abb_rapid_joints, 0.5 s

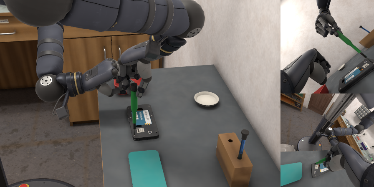R joints 73 34 -99 78 115 -83 -117, 446 -162 1023, -1 2 -100, -91 42 2, 1, tips 15 37 124, 16 62 125, 7 45 63, -10 43 56, -22 42 51. L joints 14 -2 -84 64 -82 -92 103, 434 -49 961, 83 26 -49, -51 2 -86, 0, tips 21 -44 81, 17 -48 124, 6 -44 74, -10 -40 66, -23 -38 60. Torso joints 920. Base. Camera 509 -868 1489, -6 83 -56, 100 7 -1
T_ROB_R: MoveAbsJ [72.6,34.2,-99.2,78.2,115.5,-83.1,-117.1], vmax, fine, tool0;
T_ROB_R: g_MoveTo 0.9;
T_ROB_R: Set_thumb [15.0,37.3,124.2];
T_ROB_R: Set_index [15.7,61.7,124.8];
T_ROB_R: Set_middle [6.7,44.7,63.1];
T_ROB_R: Set_ring [-9.8,43.0,56.1];
T_ROB_R: Set_little [-21.8,41.5,50.9];
T_ROB_L: MoveAbsJ [14.3,-2.3,-84.0,63.9,-81.7,-92.1,103.0], vmax, fine, tool0;
T_ROB_L: g_MoveTo 0.0;
T_ROB_L: Set_thumb [21.1,-44.0,80.6];
T_ROB_L: Set_index [17.2,-47.9,124.4];
T_ROB_L: Set_middle [6.1,-43.7,74.1];
T_ROB_L: Set_ring [-10.2,-40.4,66.4];
T_ROB_L: Set_little [-22.6,-38.3,60.1];
Set_torso [919.7];
Set_base [0.0,0.0,0.0];

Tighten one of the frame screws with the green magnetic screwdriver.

T_ROB_R: MoveAbsJ [69.3,43.0,-96.3,85.2,117.2,-67.6,-97.5], vmax, fine, tool0;
T_ROB_R: g_MoveTo 0.0;
T_ROB_R: Set_thumb [18.5,56.3,117.1];
T_ROB_R: Set_index [18.5,43.9,118.2];
T_ROB_R: Set_middle [6.7,44.8,63.1];
T_ROB_R: Set_ring [-10.0,42.4,55.7];
T_ROB_R: Set_little [-21.2,40.8,51.5];
T_ROB_L: MoveAbsJ [14.3,-2.4,-84.0,63.5,-81.7,-92.0,103.3], vmax, fine, tool0;
T_ROB_L: Set_thumb [21.1,-43.9,80.6];
T_ROB_L: Set_index [16.8,-47.8,125.0];
T_ROB_L: Set_middle [5.9,-43.9,74.8];
T_ROB_L: Set_ring [-9.9,-40.3,66.1];
T_ROB_L: Set_little [-22.6,-38.4,60.0];
Set_torso [920.7];
Set_base [0.2,-0.1,0.0];
